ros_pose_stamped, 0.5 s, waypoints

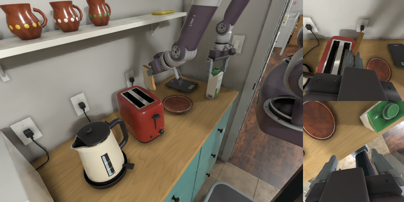R 381 -180 237, 0 0 -100, -42 -91 0, 94. L 558 153 314, 80 -14 -58, -20 -98 -5, 6. Camera 130 616 588, 57 -60 -56, -76 -65 -7
right_pose: {position: {x: 0.3807, y: -0.1800, z: 0.2371}, orientation: {x: 0.976, y: -0.216, z: -0.001, w: 0.001}}
right_gripper: {position: 0.0940}
left_pose: {position: {x: 0.5575, y: 0.1526, z: 0.3142}, orientation: {x: 0.883, y: -0.102, z: 0.457, w: 0.026}}
left_gripper: {position: 0.0064}

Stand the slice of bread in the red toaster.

right_pose: {position: {x: 0.3806, y: -0.1806, z: 0.2372}, orientation: {x: 0.976, y: -0.216, z: -0.001, w: 0.001}}
left_pose: {position: {x: 0.5782, y: 0.1837, z: 0.3142}, orientation: {x: 0.889, y: -0.077, z: 0.449, w: 0.040}}
left_gripper: {position: 0.0080}
